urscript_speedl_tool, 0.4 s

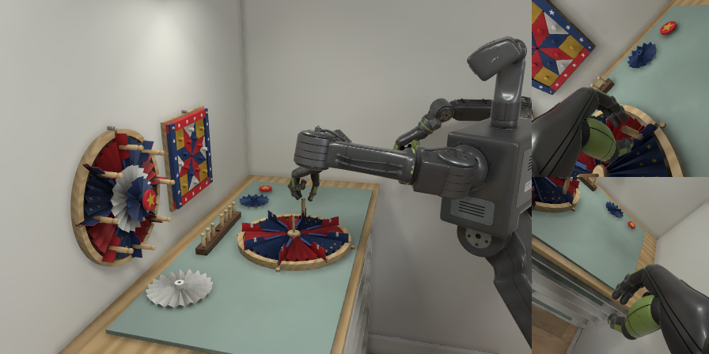R 486 505 1597, -1 100 1, -95 -1 30, 22, tips 15 28 124, 24 66 126, 6 65 125, -10 40 66, -21 39 60. L 109 546 1412, -5 100 -1, 88 4 -47, 24, tips 15 -27 125, 24 -66 125, 6 -67 125, -10 -41 63, -22 -40 57. Base. Camera 1511, -1 32 95, 100 3 0

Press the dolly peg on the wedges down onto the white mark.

speedl(in_tool([0.000, 0.000, 0.000, 0.00, 0.00, 0.00]), a=5) # right
rq_move(195) # right
set_thumb([0.000, 0.000, 0.000]) # right
set_index([0.000, 0.000, 0.000]) # right
set_middle([0.000, 0.000, 0.000]) # right
set_ring([0.000, 0.000, 0.000]) # right
set_little([0.000, 0.000, 0.000]) # right
speedl(in_tool([-0.009, -0.062, -0.025, -0.07, 0.06, 0.00]), a=5) # left
rq_move(191) # left
set_thumb([0.000, 0.000, 0.000]) # left
set_index([0.000, 0.000, 0.000]) # left
set_middle([0.000, 0.000, 0.000]) # left
set_ring([0.000, 0.000, 0.006]) # left
set_little([-0.001, 0.000, 0.003]) # left
set_base([0.000, 0.000, 0.000])
